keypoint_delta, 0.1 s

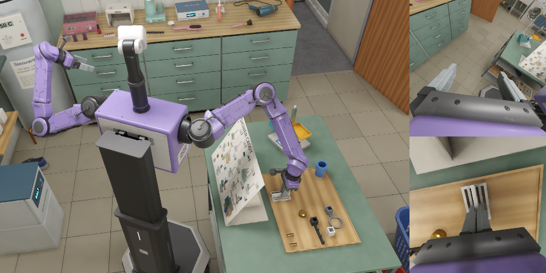R 324 1392 1020, -17 99 -2, -13 0 99, 7. L -601 1000 1518, 69 62 39, 56 -10 -82, 94. Base. Camera 1419, -2 70 71, 100 3 0

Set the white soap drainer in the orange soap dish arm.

R501493501498500507500500493 L500500500 B500500500
